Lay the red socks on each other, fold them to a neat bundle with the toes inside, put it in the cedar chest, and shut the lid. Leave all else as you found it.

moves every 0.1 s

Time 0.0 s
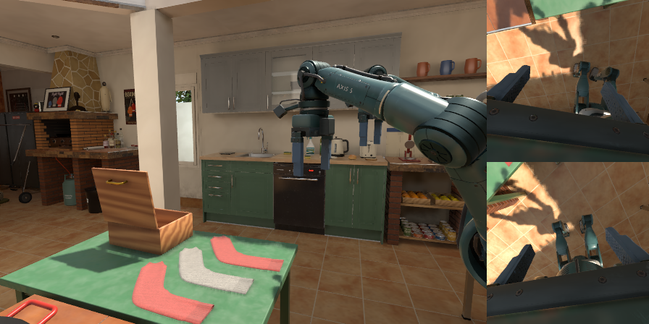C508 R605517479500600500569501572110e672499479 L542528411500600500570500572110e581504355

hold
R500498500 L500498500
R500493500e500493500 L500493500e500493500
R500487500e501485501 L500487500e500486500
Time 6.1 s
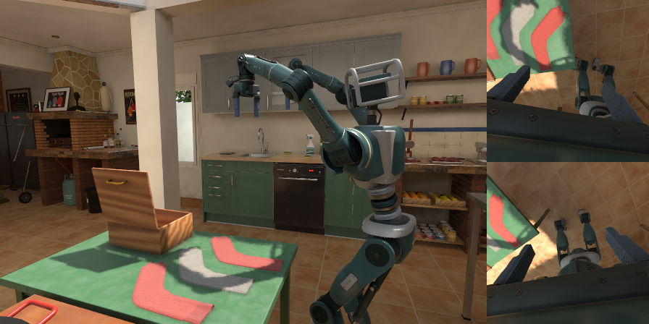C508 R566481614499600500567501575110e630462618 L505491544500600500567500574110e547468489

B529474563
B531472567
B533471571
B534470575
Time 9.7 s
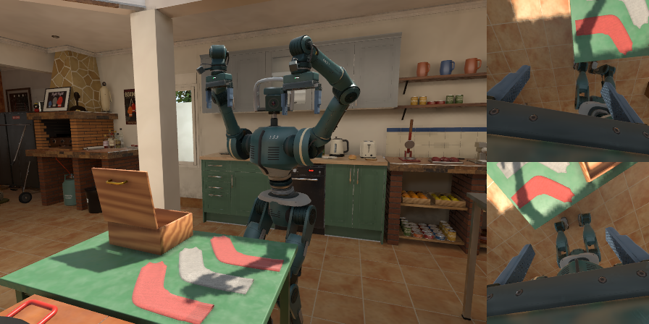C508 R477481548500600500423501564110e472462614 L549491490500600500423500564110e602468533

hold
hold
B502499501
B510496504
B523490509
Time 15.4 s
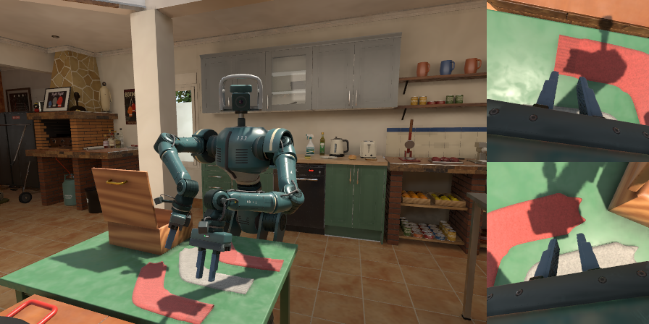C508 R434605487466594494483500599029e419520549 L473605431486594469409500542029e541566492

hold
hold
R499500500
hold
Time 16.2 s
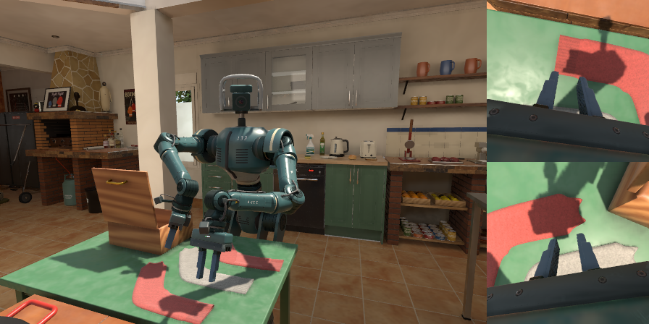C508 R434605487466594494483500598029e419519549 L474605431485594469409500542029e542566492

R489512497500500501500 L496512490
R480523494500500502500e496522501 L492523482500499500500
R477528493500500502500 L491528480
R479526495 L493526482
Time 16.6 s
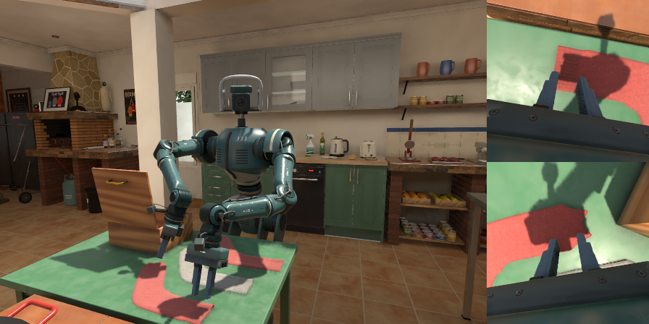C508 R426615485464593494483500599029e418527549 L471615424486594469409500541029e535566492

R487521497499500501500 L496521488
R493518498 L498518494
R497515499e501515501 L499516497
R499513499e500516502 L499513499
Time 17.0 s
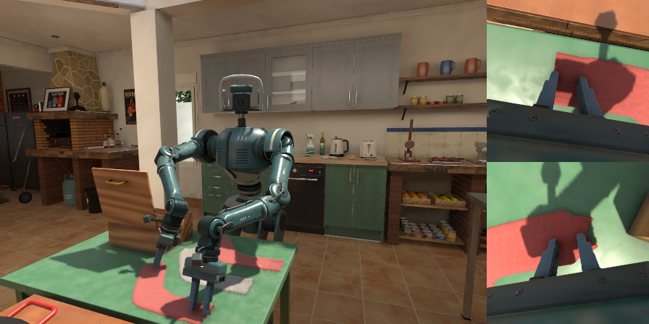C508 R423622484463593493483500599029e418534549 L470622421485594469409499541029e529565493

R499508500 L500507499
L500504500500500500497
R500502500 L500504500500500499496
hold
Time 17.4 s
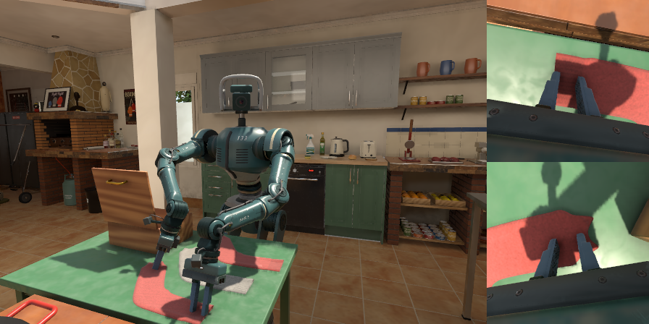C508 R423623484463593493483501599028e418536549 L470623421486594468409500541025e528565494

L500504501501500500500
hold
L501504501501500500503
hold
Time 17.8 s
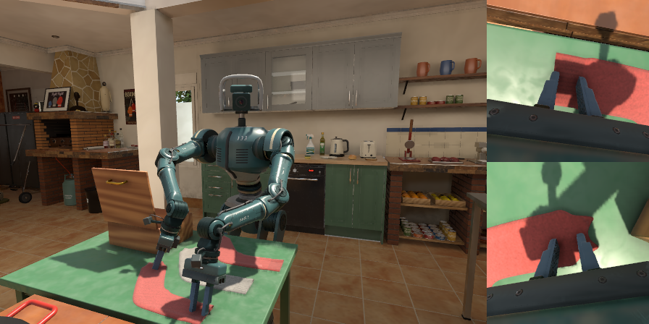C508 R423623484463593493483501599028e418536549 L470623421486594469409500541028e528565494

hold
R500502498500500500490 L499504501501500501490
R500502495498499500490 L496504502501500502490
R501502494497499500490 L495503503502501502490
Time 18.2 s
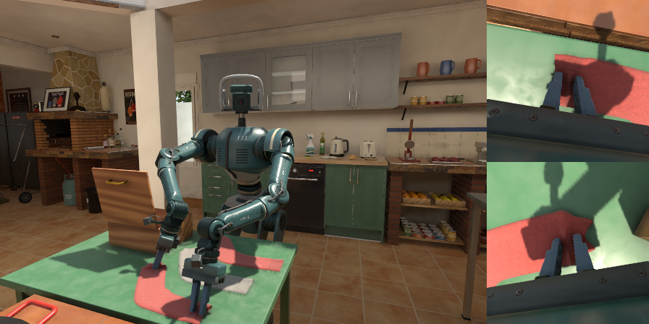C508 R423623483463592491482503598017e418536549 L469622421484594469409498542015e528565494

R501503495498499499491 L494503504502501502491
R501503496499499499500
L498503501501500501503
hold
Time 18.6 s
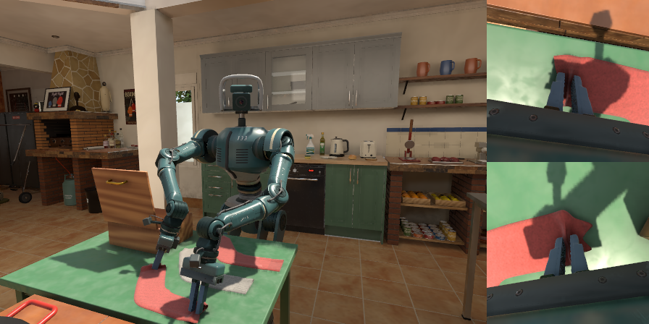C508 R423623482464593489482504598010e419536549 L467622422482594470410496542012e527565494

R501503500500500500495 L501503501501500500494
R501503500500500500495 L501503501501500500494
L500503500
hold
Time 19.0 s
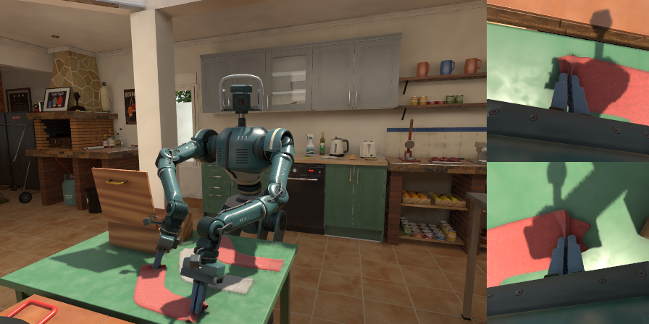C508 R423623482463592489482504598003e419536549 L468622422482594471410496542004e527565494

hold
hold
hold
L500503501500500500500
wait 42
R501501500 L500501500
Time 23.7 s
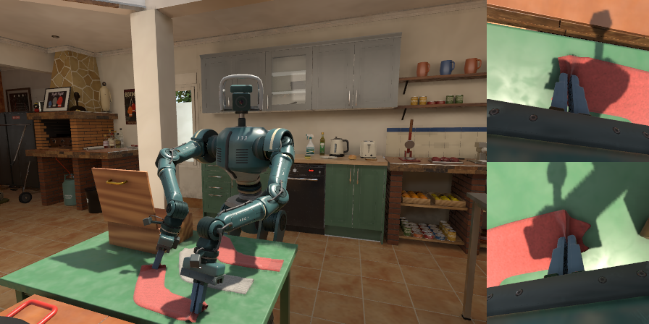C508 R423623482463592489481504598003e419536549 L468622422482594470410496543004e528565494

R501489500501500500500 L500490500500499499500
R500476499502501500500 L499476501500499498500
R500468499503502500500 L499467501499499498500
R500469499503501500500 L499468500499499498500
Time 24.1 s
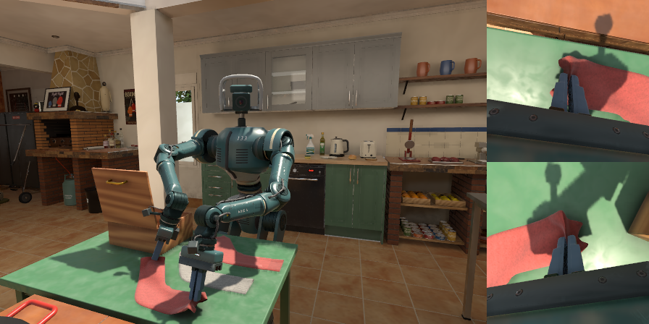C508 R423615482463593492483502598003e418531549 L467614422484594469409498542004e529563493

R500481499 L500481499
hold
R500500500
R500500500
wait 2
R501501500
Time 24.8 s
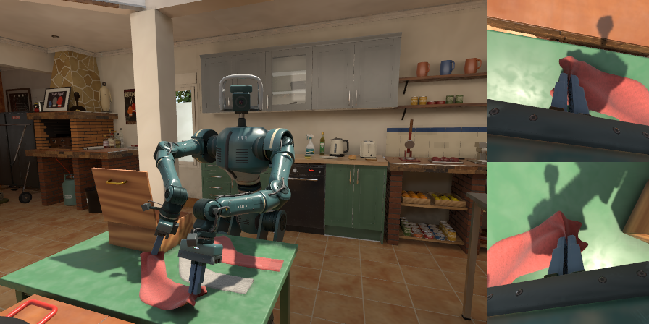C508 R423610481463593493483500598003e417528549 L467609422485594469409499541004e529562492

hold
hold
hold
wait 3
R508482509501500497500 L508482510503499498500
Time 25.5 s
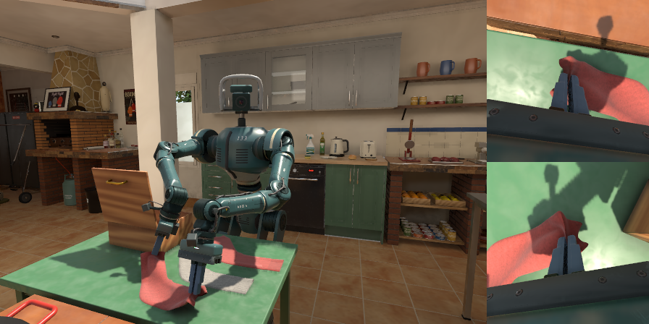C508 R423610481463593493483500598003e418529549 L467609422485594469409499541004e529562492

R516465518501500494500 L516465520505499497500
R519458522501499493500 L521458525506499497500
R521464524502499492500 L522464527508499497500e523493494
R522472524502499491500 L523472528509499497500
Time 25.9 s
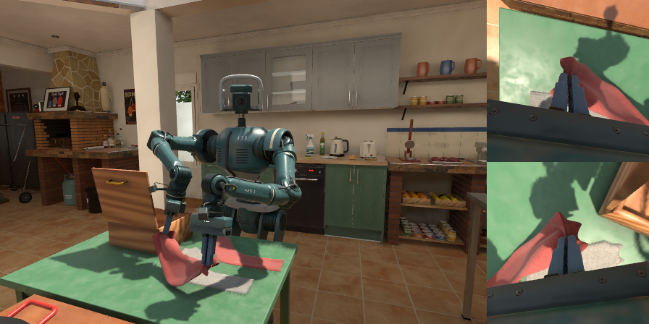C508 R432593491474596495481500598003e409517554 L476593433490597478408500540004e538560489

R523481526502499490500 L525481530509499496500
R525491529503499490500 L528490533509498496500
R527499531503499489500 L529498535510498496500e529500501
R529502532503499488500 L531501537511498496500e536492499
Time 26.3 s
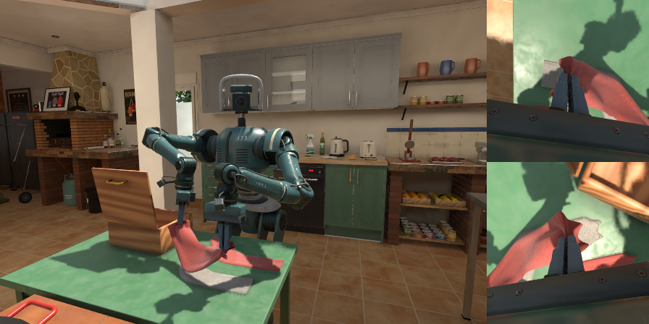C508 R443590504490599497479500598003e402513559 L488589447496600491407499537004e548560489

R530502534503499488500 L532502538511499495500e539486499
R530503535503499488500 L533503540512499495500e540483500
R531503535503498488500 L533503541512498495500e540480502
R532503536503498487500 L534503542512498496500e539478504
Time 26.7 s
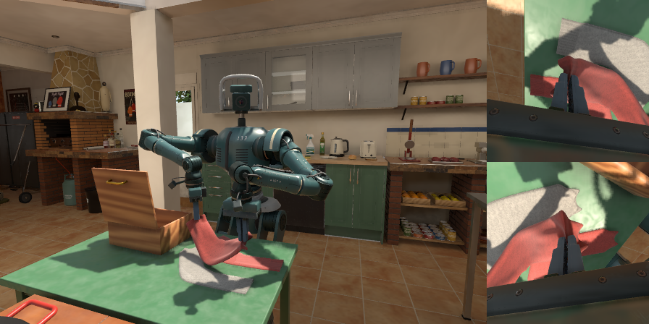C508 R457591519507600501477500597003e397515563 L502590464503600507406500535004e565554489

R530503534503498488500 L533503540512498496500e537478506
R519503522502499492500 L521502526508498497500e522486504
L508501510504499499500
R500500500
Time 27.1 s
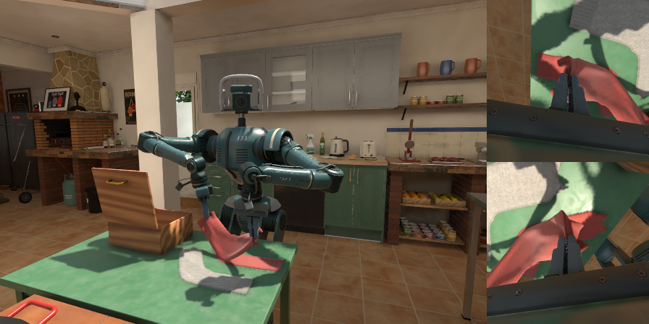C508 R463592527517599503476501597003e394517565 L509591473505599516406500534004e575548491

R499500500501500500500
hold
hold
hold
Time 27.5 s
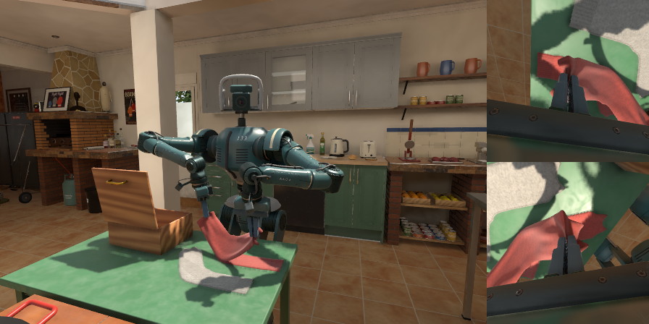C508 R463592527517598504476500597003e394518565 L509591473505598516406500534004e575548491

hold
hold
hold
R500515503499500503500 L501515502497500501500
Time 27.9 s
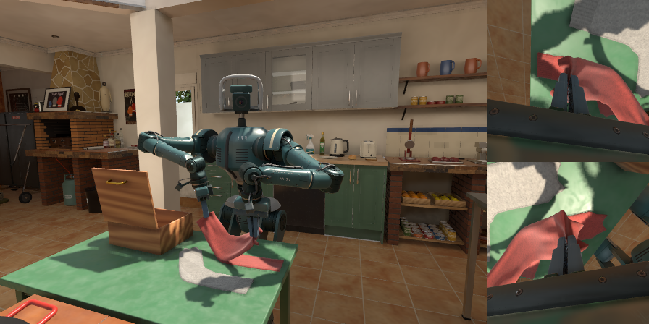C508 R463592527516599504476500597003e394518565 L509591473505599516406500534004e575548491

R502529508498500506500 L503529506494500502500
R510531514498500506500e514505487 L511531512494500502500
R517526517498500506500 L518526516494500502500
R519524519498500506500 L522524518494500502500
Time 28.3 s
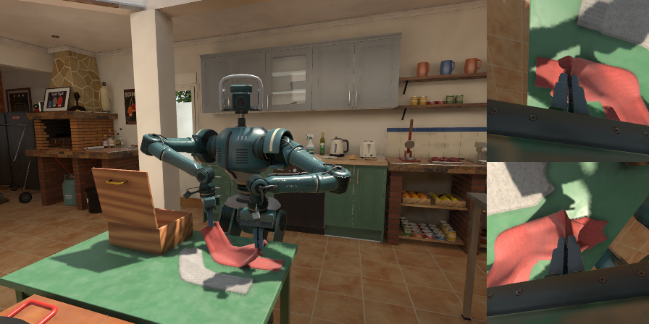C508 R468605533507600501476500597003e399520560 L515604479502600507406500534004e583549496

R519524520499500506500 L522524518494500502500
R517524518499500505500 L519524516495500502500
R516523516499500504500 L517524514
R514522513 L515523512499500501500
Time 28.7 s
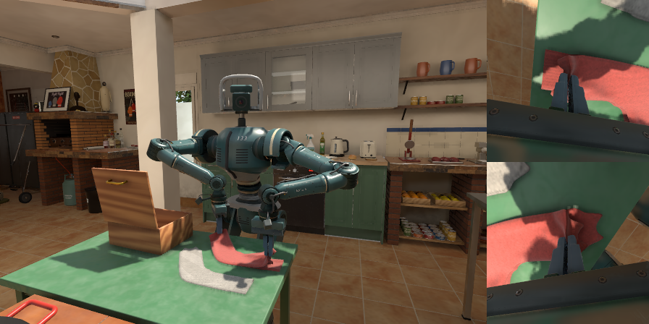C508 R475616540500600500476500597003e408525554 L523615485500600501406500534004e594547503

R511521510 L512522510
R507519507 L508518507
R504515504 L505514504
R501509502 L502509501
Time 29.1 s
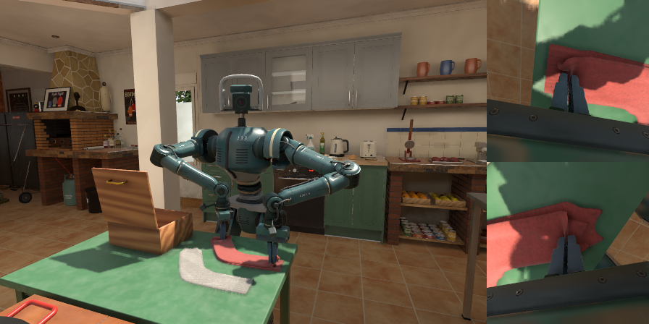C508 R478623543500600500476500597003e412531552 L526622488500600501406499534004e596547505

hold
L500500500
hold
R500500501500500500508 L501500500500500500506
R499500503 L503500499
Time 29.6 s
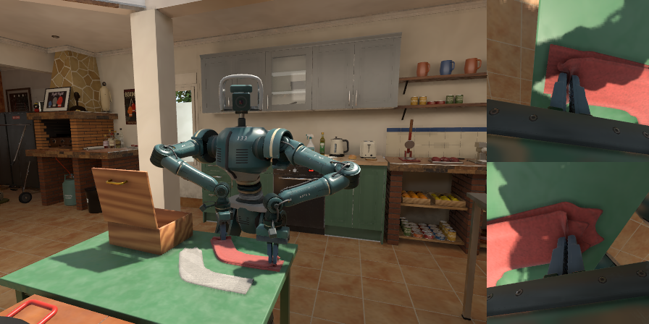C508 R478623543500600500476500597007e412532552 L526622488500600500406499534010e596547505

R499500506500500500513 L505500498500500500510
R498500507 L506499497
R498500506500500500511 L506499498500500500511
R499500504 L505500498
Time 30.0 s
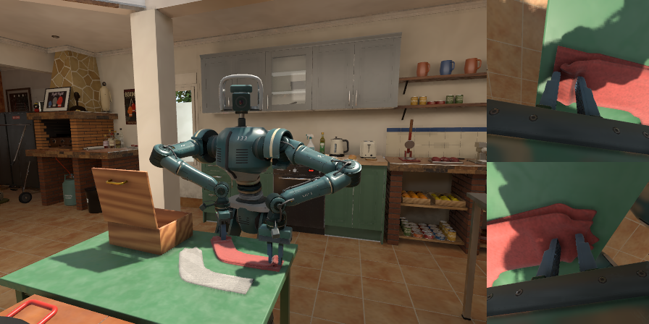C508 R478623546500600499476500597029e412532552 L528622487499600501406499534029e598545506

R499498504500500500503 L504499498499500500503
R499494503 L502494499
R499488500500500500504 L500487500500500500504
R499476497 L496477501
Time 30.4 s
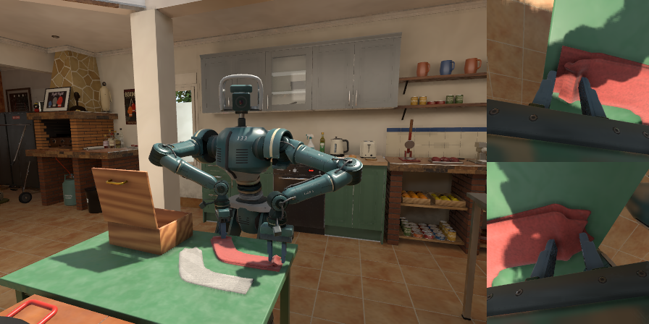C508 R477620547500600499476501597036e411530552 L529619486499600500406500534036e599543506

R496466495500499500500 L492469503500501500505
R487465499501497500500 L486472508500505500500
R477468504501495500503 L481481515500508499504
R468469508500493500500e470471525 L476487519500510499500
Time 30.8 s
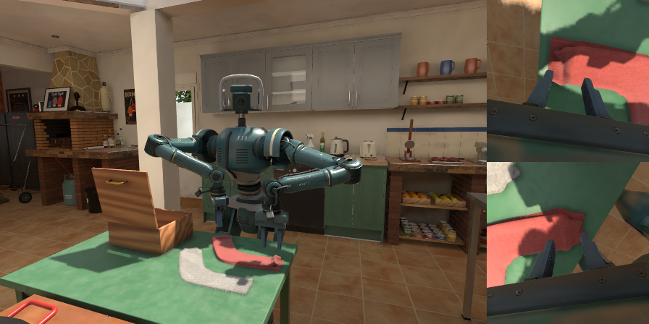C508 R472606546500600500472500596039e404520557 L524608490500600500408500540045e597543504

R463470511500491500500e466470532 L473488522500512500504
R460471513500490500500 L472489525501514500500
R458472514501490500504 L471489525500515500504e474515485
R457474515501490500500 L469490526500515500500e468514483
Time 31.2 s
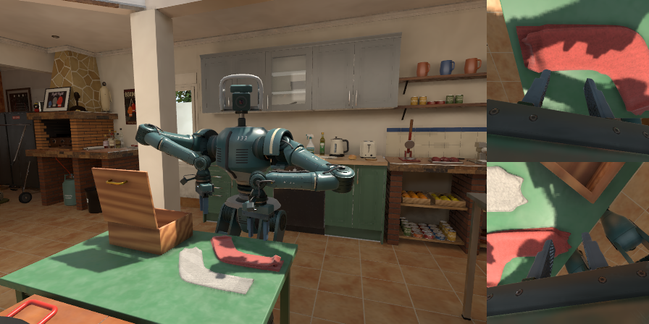C508 R454593552500600500459501591043e389508574 L512603500500600500418500557053e587550499

R457476515500490500500 L469492527500515500503e464517485
R460479515500491501500 L470494528501515500500
R463482514501491501500 L471496529501515500500
R465486514501492500500 L470499532500515500500
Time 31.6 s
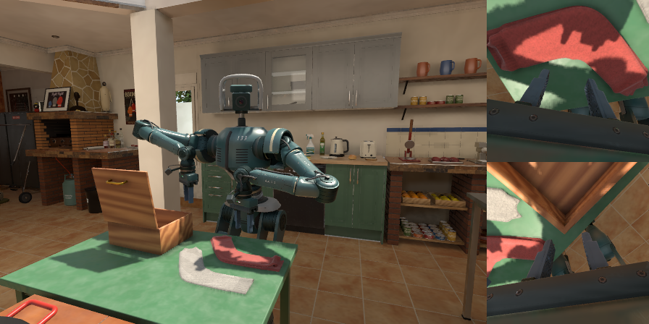C508 R437584558500600499446500584043e377504597 L499600512500600500433500574056e570558493

R468490514500494500500 L469502535500515501500e452512492
R470492514500494501500 L470504537500515500500e451504491
R470492514501494501500 L470505537500515500500e449498491
R470493514501495500500 L470506538501515500500e447499497
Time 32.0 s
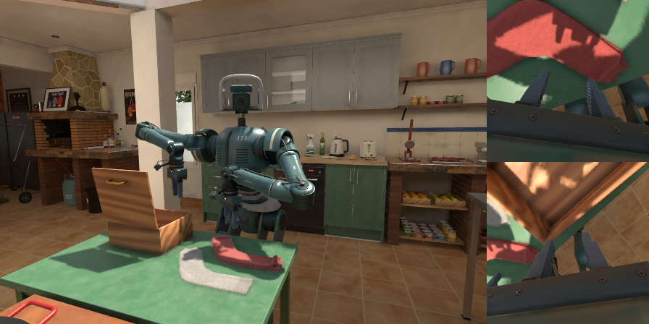C508 R423579564500600500439500579043e373507618 L486602528500600500452500588056e549561490

R471494514500495500500 L470507540501516500500e445497500
R471495514500495500500 L469508541500516501500e444499506
R474496513500495500500 L471508538500514501500
R484498508 L482505524500509500500
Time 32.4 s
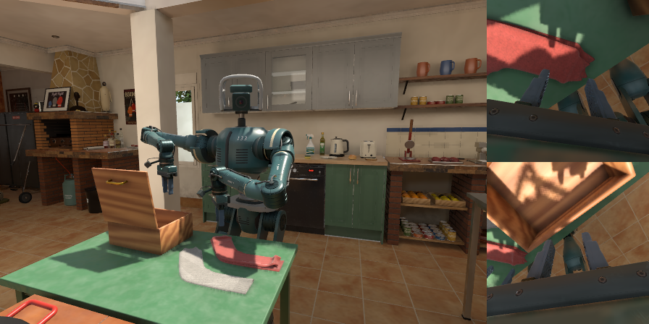C508 R411577570501600500433501574043e373513635 L473605545500600500473500596056e525561492

R495499503500499501500
R500500500 L500500500
L501500499501500501500
L500500500
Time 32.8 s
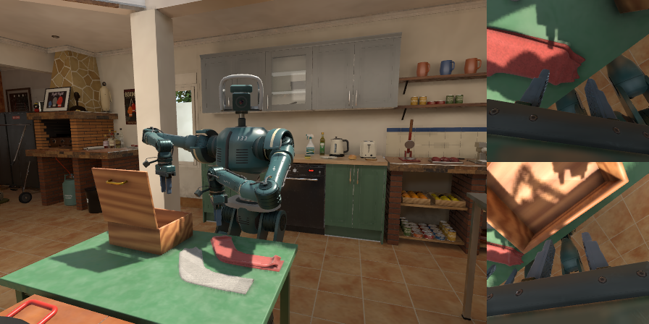C508 R409577571500600500432500574043e373513637 L471606547500600500476500597056e523562493

hold
L500502501
L503516502497500499500
L506530503494500498500
